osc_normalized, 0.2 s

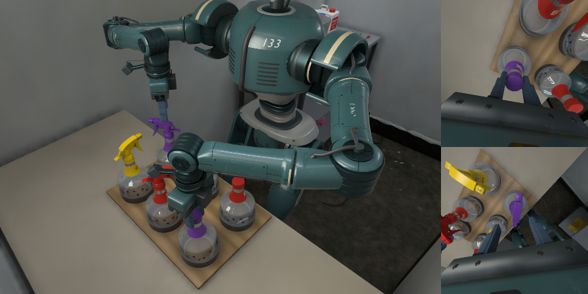R 324 -160 253, 0 0 -100, -62 -79 0, 60. L 473 136 157, -1 0 -100, -97 -22 1, 32. Base. Camera 730 486 748, -53 -54 -65, -70 71 -1

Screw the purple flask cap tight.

[0.000, 0.000, 0.000, 0.000, 0.000, 0.000, -0.10, 0.002, 0.002, -0.021, -0.008, -0.014, -0.641, 0.99, 0.000, 0.000, 0.000]
